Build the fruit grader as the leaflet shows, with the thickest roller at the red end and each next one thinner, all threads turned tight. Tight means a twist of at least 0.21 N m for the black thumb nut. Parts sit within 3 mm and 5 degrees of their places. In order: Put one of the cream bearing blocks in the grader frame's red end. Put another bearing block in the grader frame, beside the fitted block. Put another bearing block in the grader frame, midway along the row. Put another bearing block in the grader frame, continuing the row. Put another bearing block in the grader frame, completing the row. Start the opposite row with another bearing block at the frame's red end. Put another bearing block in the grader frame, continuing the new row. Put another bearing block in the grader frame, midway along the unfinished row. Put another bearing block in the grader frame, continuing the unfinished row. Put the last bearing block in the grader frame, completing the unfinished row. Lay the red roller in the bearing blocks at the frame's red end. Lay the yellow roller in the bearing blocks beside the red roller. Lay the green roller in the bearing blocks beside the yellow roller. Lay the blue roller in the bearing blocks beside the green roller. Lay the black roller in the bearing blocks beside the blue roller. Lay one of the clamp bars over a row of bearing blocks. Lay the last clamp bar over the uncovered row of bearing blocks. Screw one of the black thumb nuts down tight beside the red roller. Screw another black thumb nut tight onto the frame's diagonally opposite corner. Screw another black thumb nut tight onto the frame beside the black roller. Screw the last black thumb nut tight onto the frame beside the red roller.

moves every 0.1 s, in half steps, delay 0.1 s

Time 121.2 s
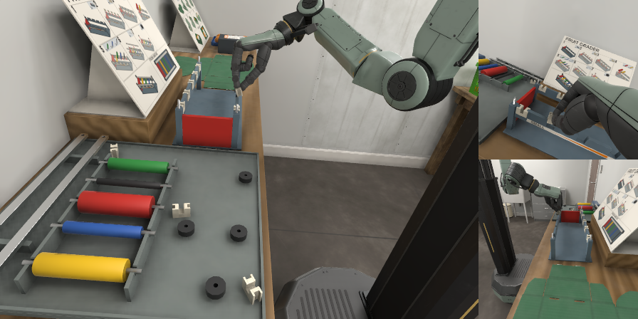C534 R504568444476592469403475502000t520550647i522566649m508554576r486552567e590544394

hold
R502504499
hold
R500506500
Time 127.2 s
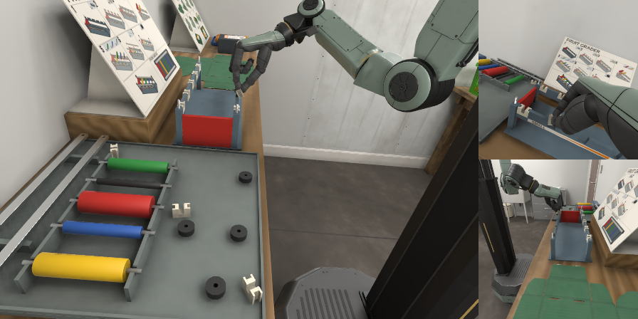C534 R504569444475592469404474501000t519548648i522563648m508553583r486549574e590544394

R495504504
R496502502
R500504500
Rt500504499
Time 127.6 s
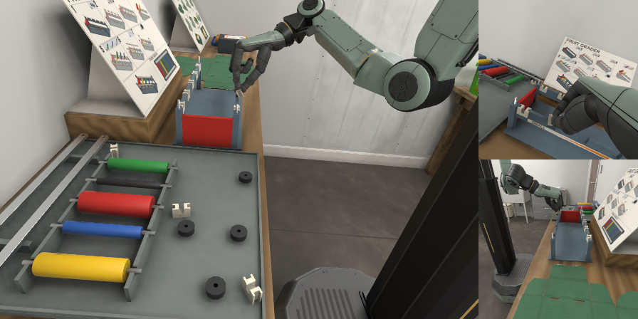C534 R504568444475592469404474501000t519548648i522563649m508553583r486549574e590544394

R500506500
hold
R496506502
R495504504
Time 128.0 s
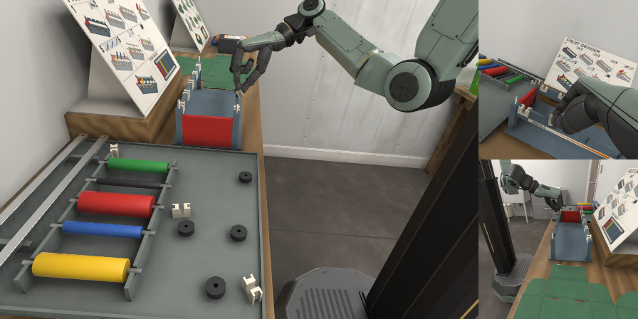C534 R505569443475592469404474501000t519548648i522563649m508553582r486549574e591544393

R497502503
R501504502
R501506502
hold
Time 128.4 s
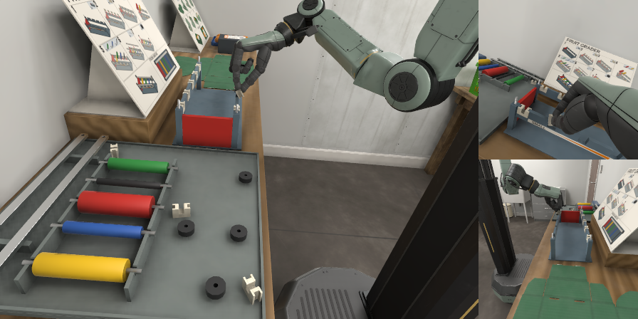C534 R504569444475592469404474501000t519549648i522563649m508553582r486549574e590544394

R498506501
R497504503
R498502505
R499504503
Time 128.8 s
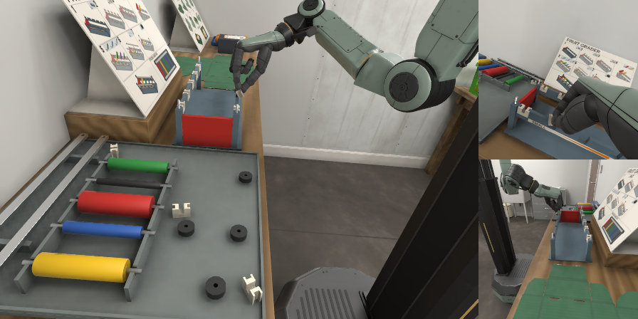C534 R504569444475592469404474501000t519549648i522563649m508553582r486549574e590544394

hold
hold
R498506501
hold
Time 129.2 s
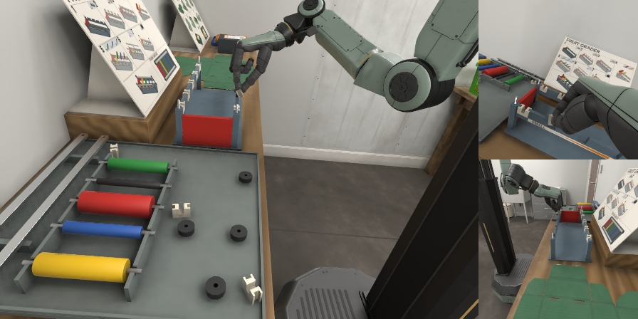C534 R504569444475592469404474501000t519549648i522563649m508553582r486549574e590544394

R500504504
R498502505
R498504501
hold
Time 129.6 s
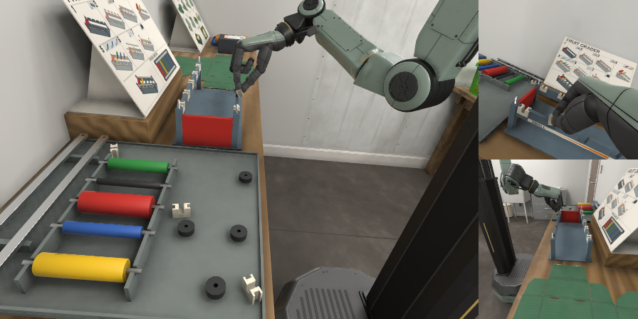C534 R504568444475592469404474501000t519549648i522563649m508553582r486549574e590544394

hold
R499506503
hold
R500504504
